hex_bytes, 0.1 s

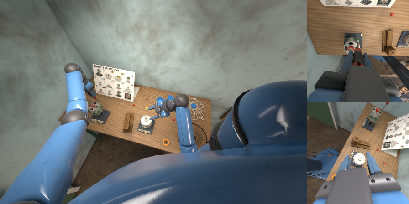R -15 626 311, -69 72 5, -25 -30 92, 50. L -446 651 482, 1 100 0, 91 -1 -42, 31. Base. Camera 1752, 0 84 54, 100 0 0

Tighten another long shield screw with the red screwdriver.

80080080080080080076D7DD81C7F77ED80A588FFF800800800
